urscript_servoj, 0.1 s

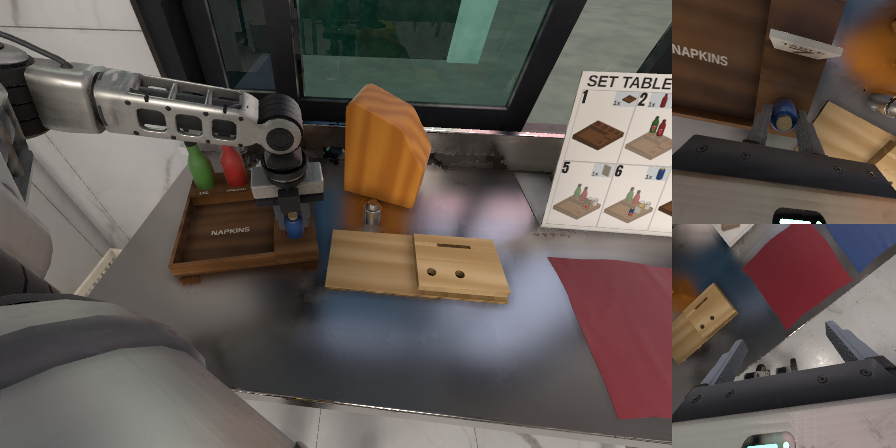R joints 131 72 -111 139 -92 82 -114, 365 -247 255, 43 0 -90, 0 -100 0, 110. L joints 90 69 -106 116 77 -76 90, 391 317 66, 7 7 -99, 66 -76 -1, 33. Torso joints 469. Base. Head 32 47. Camera 107 43 472, 58 37 -73, 54 -84 0
servoj([2.2937, 1.2558, -1.9413, 2.4220, -1.5984, 1.4375, -1.9921]) # right
rq_move(0) # right
servoj([1.5782, 1.2106, -1.8570, 2.0235, 1.3415, -1.3231, 1.5688]) # left
rq_move(179) # left
set_torso([0.469])
set_base([0.000, 0.000, 0.0000])
set_head([0.5649, 0.8202])

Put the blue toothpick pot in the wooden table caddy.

servoj([2.2940, 1.2567, -1.9412, 2.4227, -1.5985, 1.4377, -1.9921]) # right
servoj([1.5588, 1.2054, -1.8632, 2.0170, 1.3241, -1.3028, 1.5746]) # left
rq_move(193) # left
set_base([0.000, 0.000, 0.0002])
set_head([0.5621, 0.8185])
